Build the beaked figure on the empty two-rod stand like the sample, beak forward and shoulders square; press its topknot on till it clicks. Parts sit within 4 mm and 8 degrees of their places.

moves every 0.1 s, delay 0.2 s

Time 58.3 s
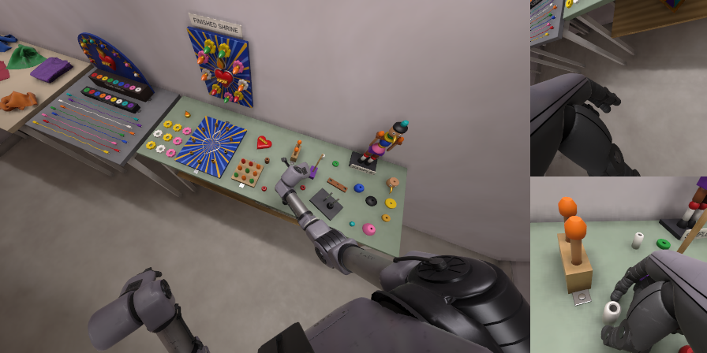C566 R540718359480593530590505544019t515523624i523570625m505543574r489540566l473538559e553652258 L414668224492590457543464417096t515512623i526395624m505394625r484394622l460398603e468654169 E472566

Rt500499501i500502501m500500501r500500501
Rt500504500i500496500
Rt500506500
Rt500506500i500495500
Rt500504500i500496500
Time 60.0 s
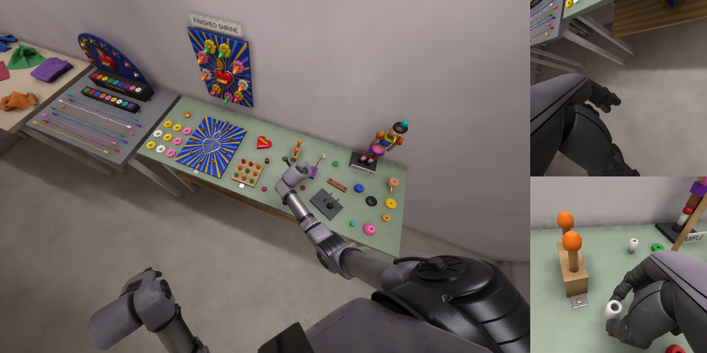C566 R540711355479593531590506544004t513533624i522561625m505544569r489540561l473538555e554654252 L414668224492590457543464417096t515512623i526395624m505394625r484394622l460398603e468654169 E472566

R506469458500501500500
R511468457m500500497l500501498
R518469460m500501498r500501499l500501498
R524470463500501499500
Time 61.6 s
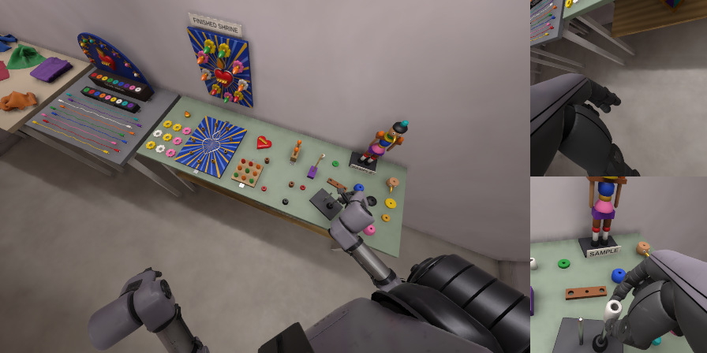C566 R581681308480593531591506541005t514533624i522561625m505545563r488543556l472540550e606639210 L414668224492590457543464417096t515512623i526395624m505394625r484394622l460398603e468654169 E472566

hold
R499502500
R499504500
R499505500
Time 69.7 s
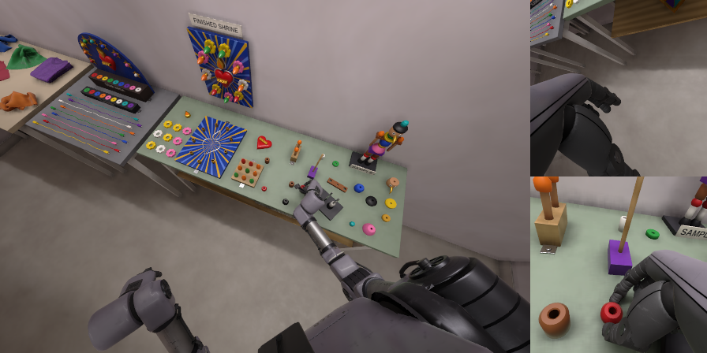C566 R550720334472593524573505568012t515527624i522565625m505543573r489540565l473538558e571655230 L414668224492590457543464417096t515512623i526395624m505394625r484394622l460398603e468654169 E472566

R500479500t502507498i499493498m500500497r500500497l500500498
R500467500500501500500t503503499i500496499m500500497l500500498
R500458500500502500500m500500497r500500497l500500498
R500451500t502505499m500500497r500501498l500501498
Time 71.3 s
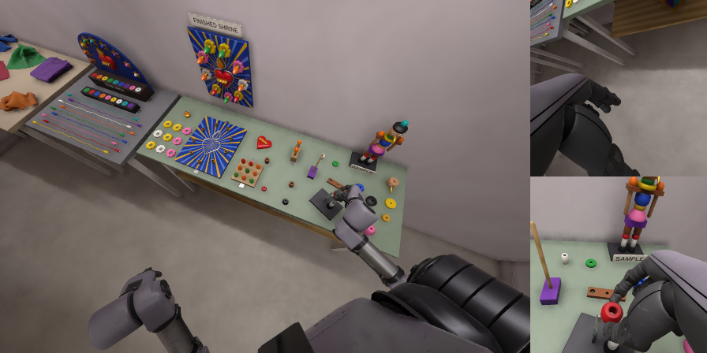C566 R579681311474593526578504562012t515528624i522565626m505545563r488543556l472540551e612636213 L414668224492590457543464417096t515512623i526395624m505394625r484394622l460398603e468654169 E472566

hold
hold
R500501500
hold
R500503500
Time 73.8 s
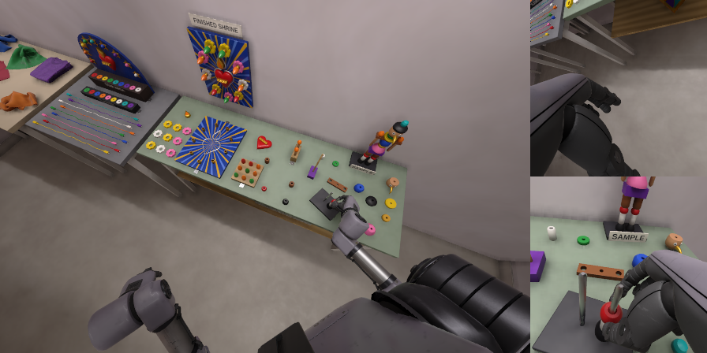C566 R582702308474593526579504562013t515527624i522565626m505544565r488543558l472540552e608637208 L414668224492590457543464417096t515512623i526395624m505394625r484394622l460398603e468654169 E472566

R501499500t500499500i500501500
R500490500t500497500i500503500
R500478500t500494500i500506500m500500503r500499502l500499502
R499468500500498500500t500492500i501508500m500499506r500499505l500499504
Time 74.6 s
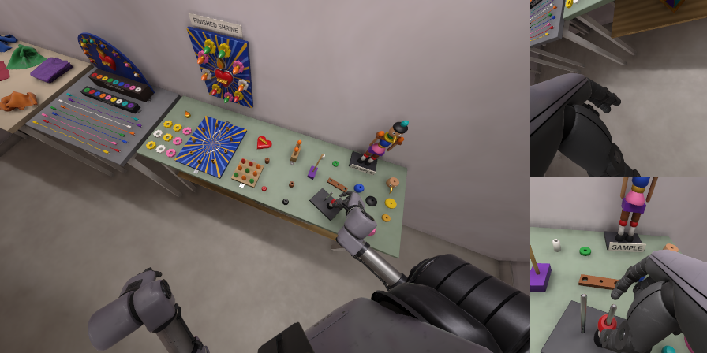C566 R581690308473593526577504564025t515518624i523574626m505543570r488542562l473539556e615632209 L414668224492590457543464417096t515512623i526395624m505394625r484394622l460398603e468654169 E472566

R467493503500484500500r500499501l500500502
R461498504500483500500l500500501
R461500504500483500500
R461500505500482501500
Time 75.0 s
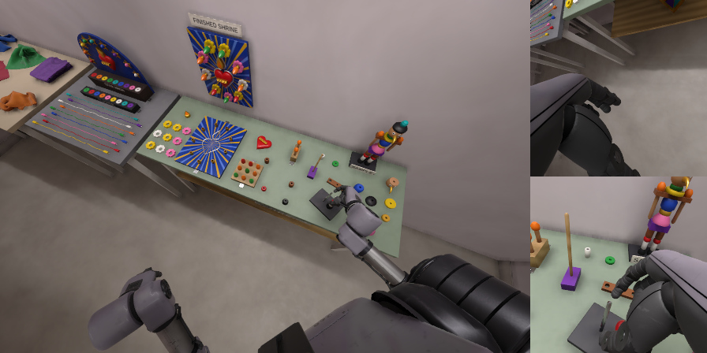C566 R570681309469593519561504579027t515517624i523575626m505543574r489540566l473538559e613634210 L414668224492590457543464417096t515512623i526395624m505394625r484394622l460398603e468654169 E472566

R462501505501482501500
R463507504501482500500
R465514503500483500500
R469520504500483500500
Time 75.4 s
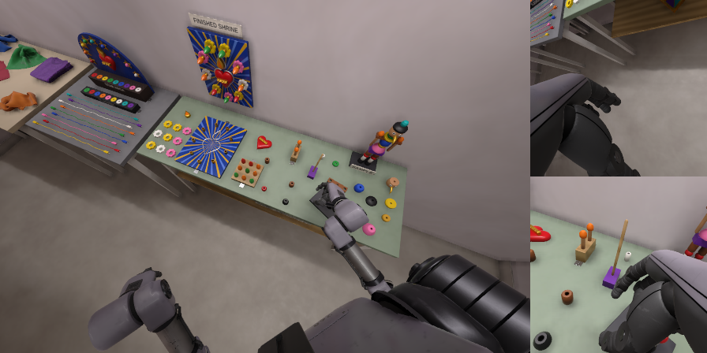C566 R553681311464593511538504592027t515517624i523575626m505543574r489540566l473538559e594644208 L414668224492590457543464417096t515512623i526395624m505394625r484394622l460398603e468654169 E472566

R474525504500483500500
R477529503500483500500
R479531502500483500500
R480533502500482500500
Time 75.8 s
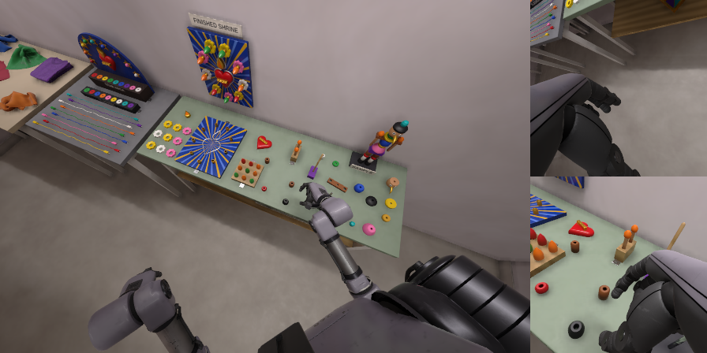C566 R539690312463593501513504599027t515517624i523575626m505543574r489540566l473538559e582649210 L414668224492590457543464417096t515512623i526395624m505394625r484394622l460398603e468654169 E472566

R482532503500483501500
R487528503500486501500
R491522501500490500500
R496511500500495500500
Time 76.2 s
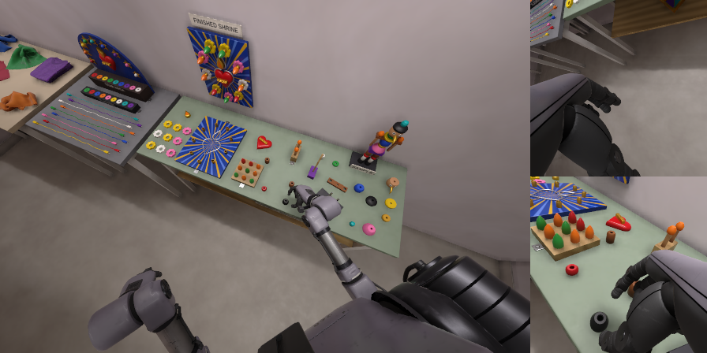C566 R530704313464593491486504599027t515517624i523575626m505543574r489540566l473538559e579652216 L414668224492590457543464417096t515512623i526395624m505394625r484394622l460398603e468654169 E472566

R499504500500498500500
hold
hold
R498504505
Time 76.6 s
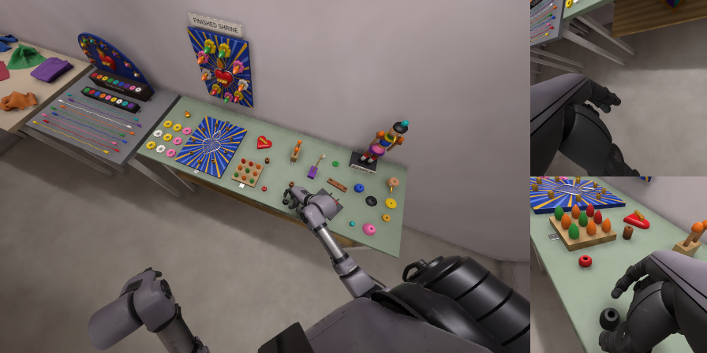C566 R528710313465593488476504597027t515517624i523575626m505543574r489540566l473538559e578652219 L414668224492590457543464417096t515512623i526395624m505394625r484394622l460398603e468654169 E472566

R498509509
R498514508
R499518504
R500519501
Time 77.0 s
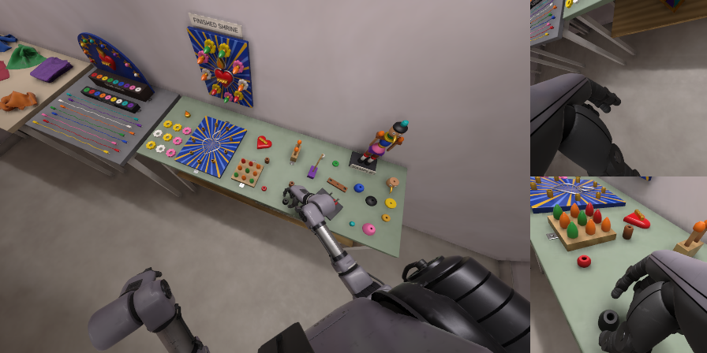C566 R527712315465593488476504597027t515517624i523575626m505543574r489540566l473538559e578653222 L414668224492590457543464417096t515512623i526395624m505394625r484394622l460398603e468654169 E472566

R500516500
R500510500
hold
hold
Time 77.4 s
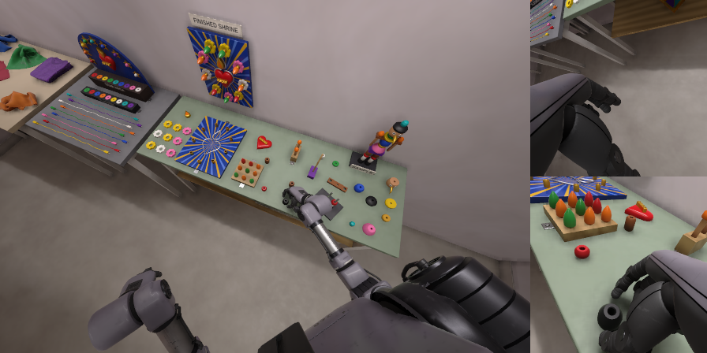C566 R527720316465593487476504597027t515517624i523575626m505543574r489540566l473538559e576654224 L414668224492590457543464417096t515512623i526395624m505394625r484394622l460398603e468654169 E472566

hold
Rt500504500i500497500
Rt500505500i500495500
Rt500505500
Rt500504500i500495500
Rt500504500i500495500
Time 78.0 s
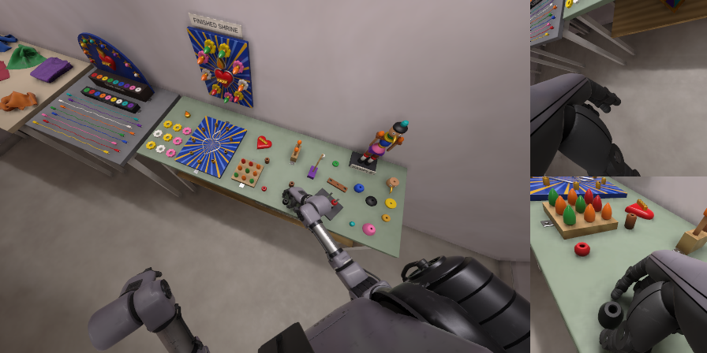C566 R527720316465593488476504597023t515520624i523573626m505543574r489540566l473538559e576654224 L414668224492590457543464417096t515512623i526395624m505394625r484394622l460398603e468654169 E472566

Rt500504500i500495500
Rt500504500i500495500
Rt500502499i500497499
Rt500508498i499493498m500500498r500500499l500500499
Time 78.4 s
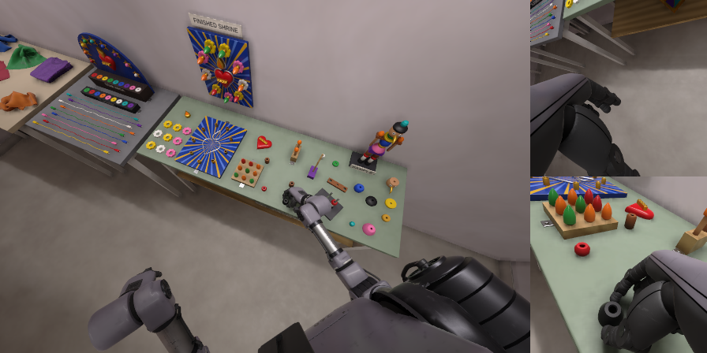C566 R527720316465593488477504597016t515524625i522567626m505543574r489540566l473538559e576654224 L414668224492590457543464417096t515512623i526395624m505394625r484394622l460398603e468654169 E472566

Rt501513497i499488496m500500497r500500497l500500497
R501495500500499500500t502514497i499487496m500500497
R502485500500497500500t502514497i499486496m500500497r500500497l500500498
R506478501500492500500m500500497r500500497l500500498
R512476501500486500500t502512498i499489497m500500497l500500498
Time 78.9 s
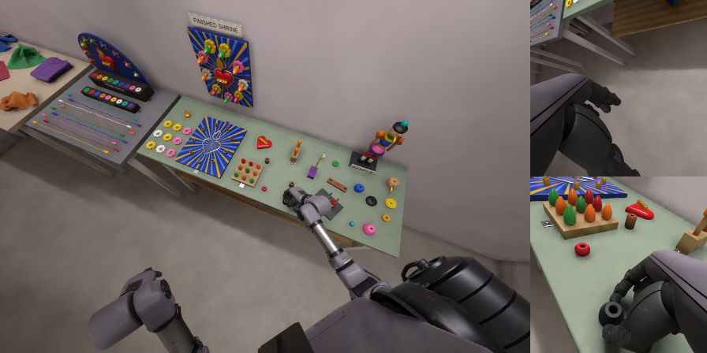C566 R527720316465593487476504597014t514525624i522565625m505543571r489540563l473538557e576654224 L414668224492590457543464417096t515512623i526395624m505394625r484394622l460398603e468654169 E472566

R516476502500483500500t503514497i499487496m500500497r500500497l500500498
R517476502500482500500m500500497l500501498
R517476501500482500500m500500497r500501497l500501498
R518477501499482500500m500500497l500501498
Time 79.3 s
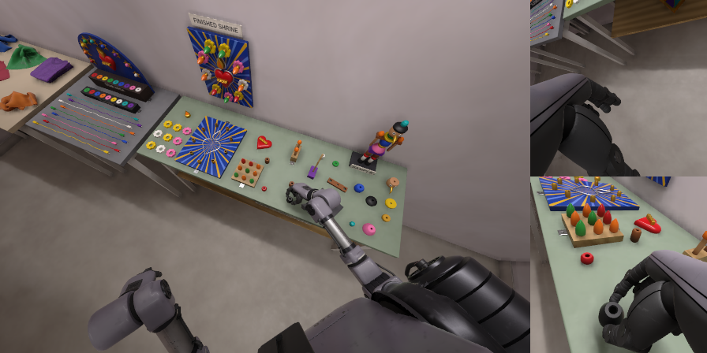C566 R532710316468593482459504591014t514525624i522565625m505543568r489540560l473538555e588652228 L414668224492590457543464417096t515512623i526395624m505394625r484394622l460398603e468654169 E472566

R519478502499482500500
R520478502500482500500m500501498r500501499l500501498
R520478501500482500500
R520479501499482501500
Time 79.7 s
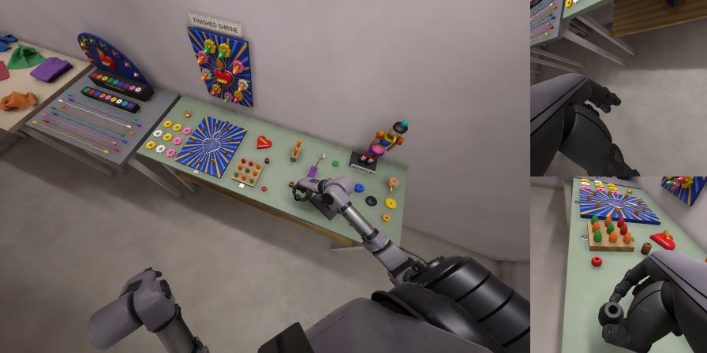C566 R540700316475593474436504577014t514525624i522565625m505544564r488541557l473539552e606644239 L414668224492590457543464417096t515512623i526395624m505394625r484394622l460398603e468654169 E472566

R520480502499482501500r500501499
R521480502500482500500
R522481502500482500500
R522482501499482500500
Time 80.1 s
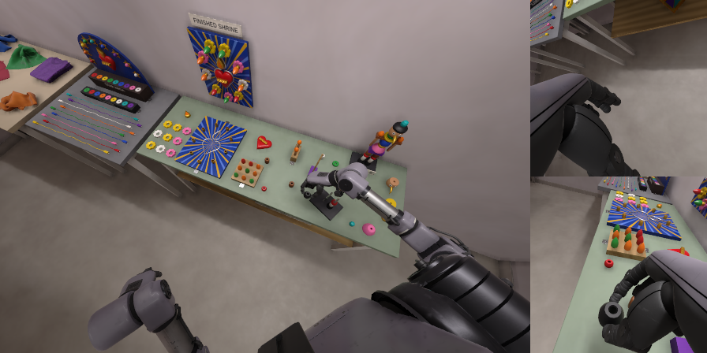C566 R549690316483593468417504556014t514525624i522565625m505545563r488542556l472540551e622631253 L414668224492590457543464417096t515512623i526395624m505394625r484394622l460398603e468654169 E472566

R523484501499482500500
R525487501499483500500
R526492501499483500500t502512497i499489497
R527496501500482501500t502508498i499493498
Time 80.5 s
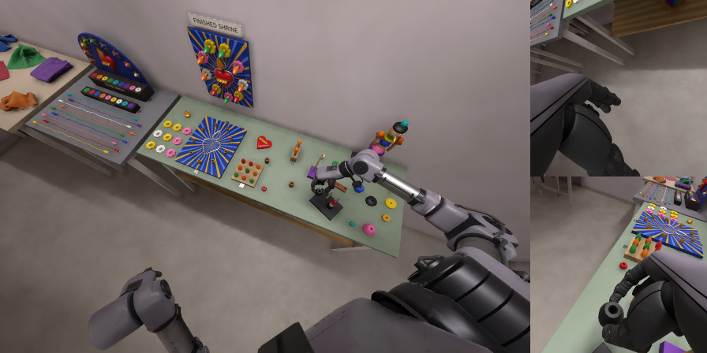C566 R559682317493593464405505531014t514525624i522565625m505545563r488543556l472540551e631615265 L414668224492590457543464417096t515512623i526395624m505394625r484394622l460398603e468654169 E472566

R524503501500483501500t502509498i499491498
R519510501500485499500t502506499i499494499r500500501
R510510500500489499500t502508499i499492498m500500501l500500501
R504505500t502509498i499491497
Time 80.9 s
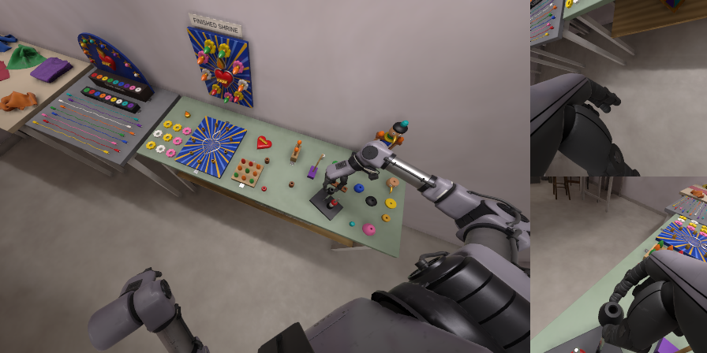C566 R571681318502593464400504505015t515525624i522566626m505545563r488543556l472540551e632610270 L414668224492590457543464417096t515512623i526395624m505394625r484394622l460398603e468654169 E472566

Rt501508498i499492497
Rt501507498i499494498
hold
Rm500500501r500500501
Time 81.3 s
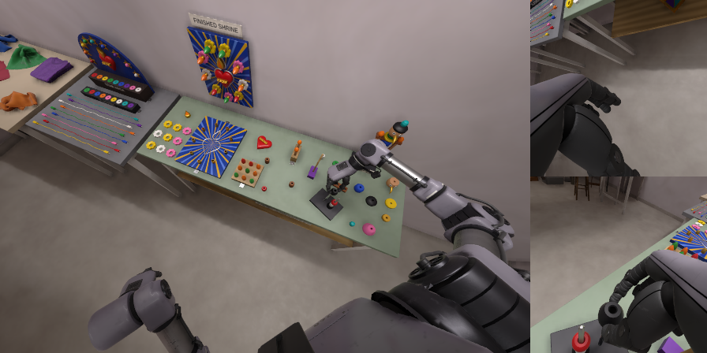C566 R574683318506593464400505496015t515525624i522565625m505545564r488543557l472540552e629615270 L414668224492590457543464417096t515512623i526395624m505394625r484394622l460398603e468654169 E472566

R500501500l500500501
R499503500499500500500
R498505500
R498506500
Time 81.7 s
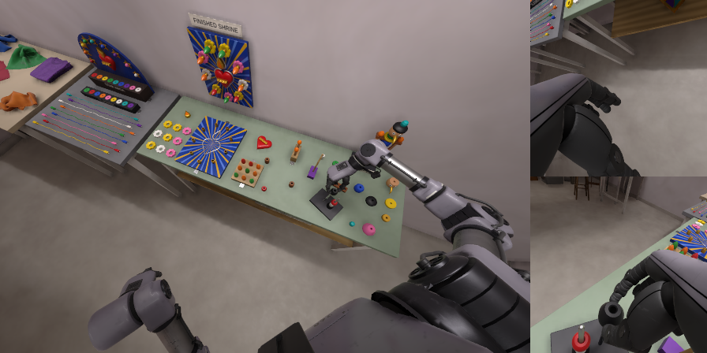C566 R574683318506593464400505496015t515525624i522566625m505545565r488543557l472540552e629615270 L414668224492590457543464417096t515512623i526395624m505394625r484394622l460398603e468654169 E472566

R500506500
R500507501
R500509501
R500516500
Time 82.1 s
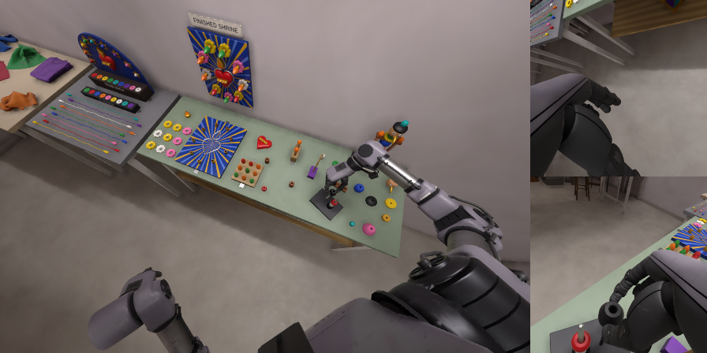C566 R574686318506593463400505496015t515525624i522566625m505545565r488543557l472540553e627618269 L414668224492590457543464417096t515512623i526395624m505394625r484394622l460398603e468654169 E472566

R500523500
R500532500
R500537500
R500539500501500500500t501507499i499493498
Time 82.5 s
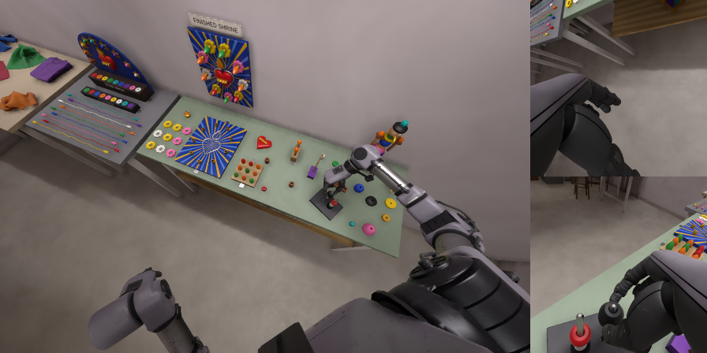C566 R574694318506593463400504496015t515525624i522566625m505545565r488543557l472540553e622625267 L414668224492590457543464417096t515512623i526395624m505394625r484394622l460398603e468654169 E472566

R500539500t501509499i499492498l500500499
R499533500t501510498i499490497m500500499r500500499
R499526500t502512497i499489497
R500514500t502513497i499487497m500500498l500500499
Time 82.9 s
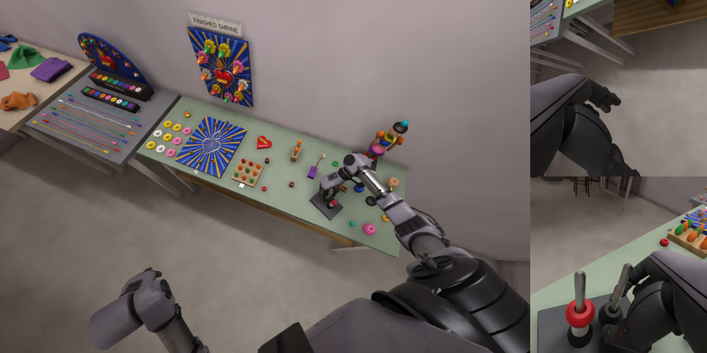C566 R574711318505593463400504496015t515525624i522566625m505545565r488543557l472540552e610636266 L414668224492590457543464417096t515512623i526395624m505394625r484394622l460398603e468654169 E472566

Rt502514497i499486496r500500499
Rt502512497i499488496
Rt502508499i499493498
Rt502505499i500496499
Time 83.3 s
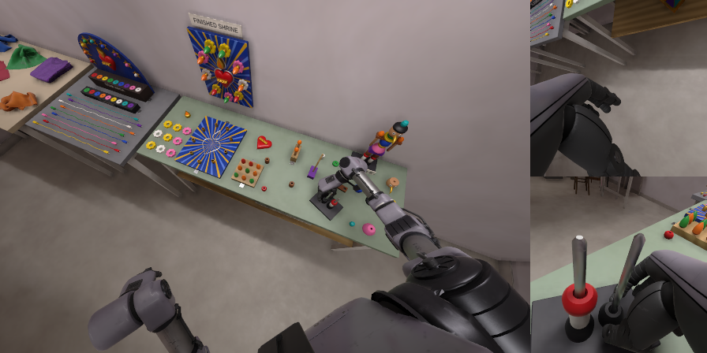C566 R573717318506593463400504496014t515526624i522565626m505545563r488543556l472540551e605639267 L414668224492590457543464417096t515512623i526395624m505394625r484394622l460398603e468654169 E472566

R500501500t501502500i500498500
R500502500t499500500i500499500
Rt499500500i500500499
Rt499499500i500501500
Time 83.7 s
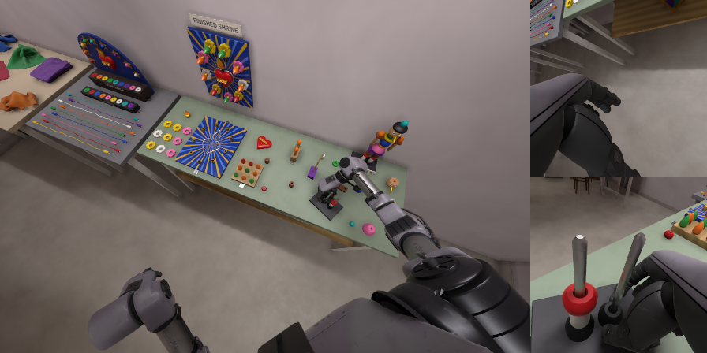C566 R574717318506593464400504496016t515525625i522566626m505545563r488543556l472540551e605639267 L414668224492590457543464417096t515512623i526395624m505394625r484394622l460398603e468654169 E472566

hold
R500499502t499496500i500503500
R499493507t499492500i500507500m500499503r500499503l500499502
R495486514500501500500t500492500i501507500m500499507r500498506l500499504
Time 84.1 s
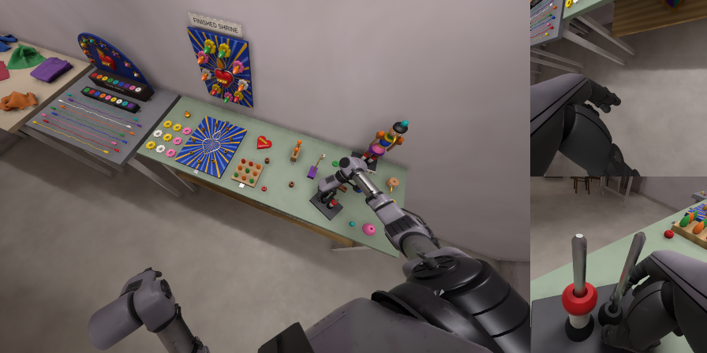C566 R573717318506593464400505496017t515524624i522568626m505545563r488543556l472540551e604639267 L414668224492590457543464417096t515512623i526395624m505394625r484394622l460398603e468654169 E472566

R487481517500506500500t500496500m500499509r500497507l500499504
R478480515500511500500r500499506l500499505
R470481510501515500500m500500504r500500504l500499504
R465483506501517500500m500500503l500499503
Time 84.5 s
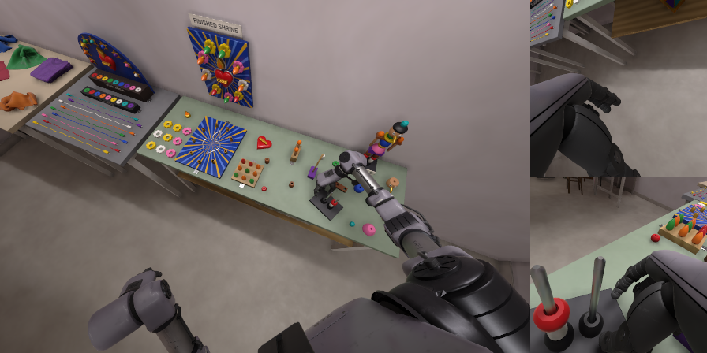C566 R569710324504593463400505502028t515516625i523575626m505543571r489540562l473539555e604638269 L414668224492590457543464417096t515512623i526395624m505394625r484394622l460398603e468654169 E472566

R464485503501518501500l500500502
R462486504501518501500r500500501l500500501
R461488505501518500500
R461490509501518500500
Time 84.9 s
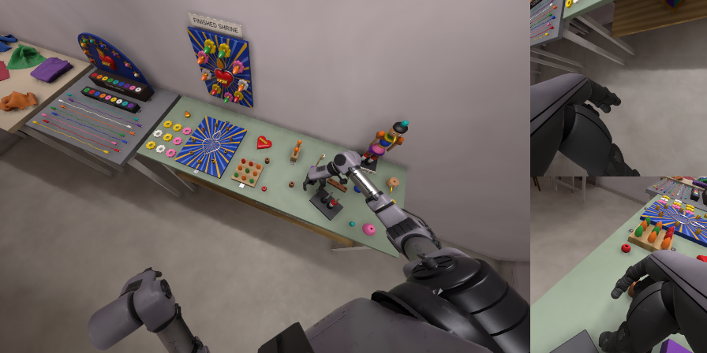C566 R554703326494594465404504527028t515517625i523575626m505543574r489540565l473538559e606639265 L414668224492590457543464417096t515512623i526395624m505394625r484394622l460398603e468654169 E472566

R462494514501518500500
R465497518501517500500
R465498521501517500500
R466499522501518500500
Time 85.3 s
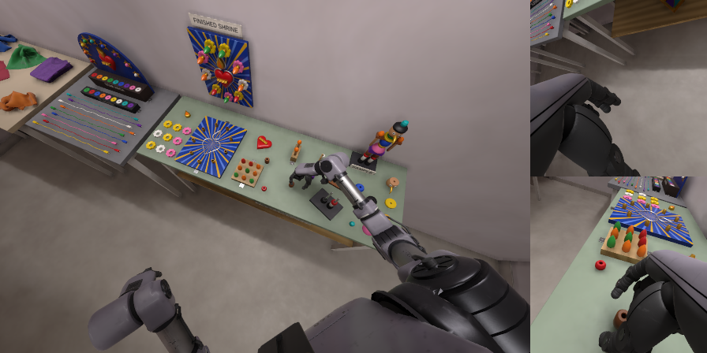C566 R537700331486594469415504552028t515517625i523575626m505543574r489540566l473538559e597645261 L414668224492590457543464417096t515512623i526395624m505394625r484394622l460398603e468654169 E472566

R468501523501517499500
R468502525501517499500
R471503529501517499500
R475504532501518499500
